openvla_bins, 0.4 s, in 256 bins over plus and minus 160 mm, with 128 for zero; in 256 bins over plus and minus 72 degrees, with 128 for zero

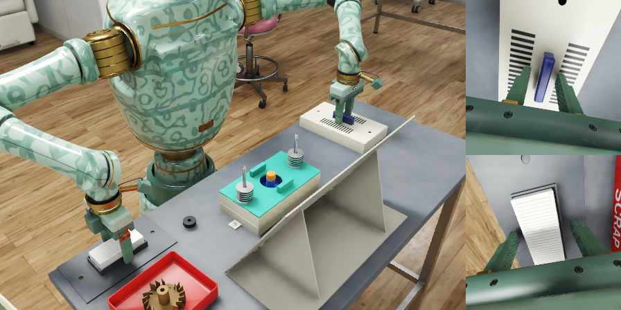R -253 199 952, 3 82 58, 70 39 -59, 78. L 337 -116 1329, 3 82 58, -71 42 -56, 38. Base. Camera 1536, -3 -81 -58

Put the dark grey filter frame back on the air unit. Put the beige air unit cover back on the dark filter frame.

128 134 132 128 128 128 180 128 129 129 128 128 128 88 128 128 128
